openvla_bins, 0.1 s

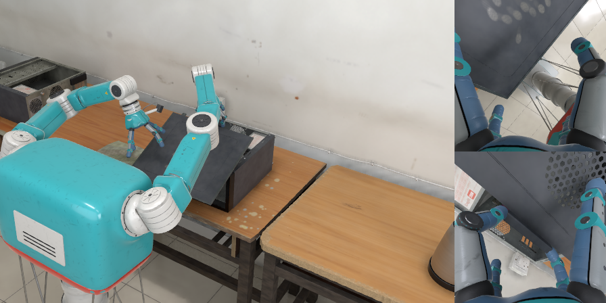R -56 -112 1900, 12 70 70, -85 -29 43, 73, tips 0 -45 123, 84 0 118, 0 41 123, -76 0 122. L -275 -20 1760, 32 90 30, 79 -8 -61, 124, tips 0 69 123, 96 0 108, 0 -69 123, -90 0 114. Camera 1137, 3 -85 -52

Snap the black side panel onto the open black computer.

129 131 132 126 127 129 117 128 128 128 128 128 128 128 128 128 128 128 128 131 130 127 127 129 127 251 128 128 128 128 128 128 128 128 128 128 128 128
